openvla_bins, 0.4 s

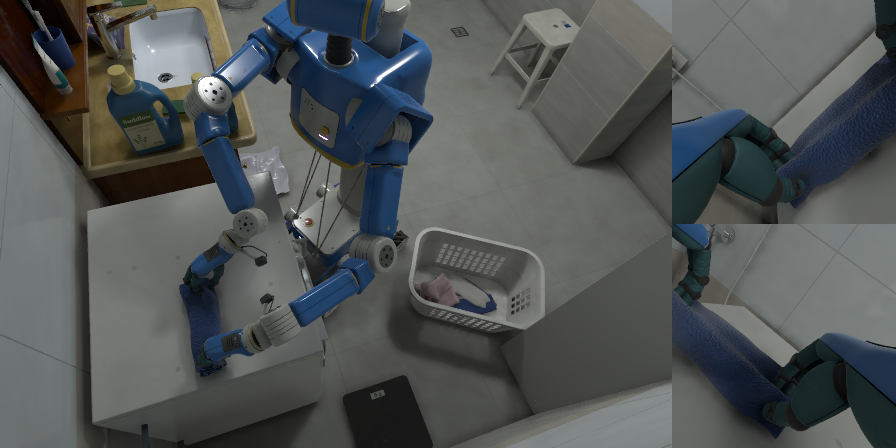R -343 164 1078, -28 71 65, -82 17 -55, 17, tips 16 30 125, 22 61 126, 4 63 126. L -287 317 988, -37 56 74, 88 -4 47, 18, tips 16 -30 125, 21 -64 126, 4 -62 126. Base. Camera 1909, 4 -51 -86

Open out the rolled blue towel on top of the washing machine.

128 128 128 128 128 128 0 127 125 128 128 127 128 128 124 128 128 128 128 128 128 128 0 128 129 128 128 133 128 128 131 128 128 128 128
